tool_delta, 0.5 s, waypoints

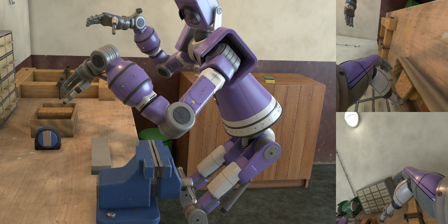R -283 126 1673, -23 35 -91, -91 -41 8, 96, tips 15 -12 123, 21 106 124, 4 106 125, -13 107 122. L -321 330 1224, -68 73 -11, 16 0 -99, 86, tips 15 4 124, 21 -97 125, 4 -97 125, -13 -98 122. Camera 438, 1 29 96, 100 -5 0

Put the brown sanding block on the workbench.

R500500500 L512500564500500500499t500500500i500501500m500500500r500500500
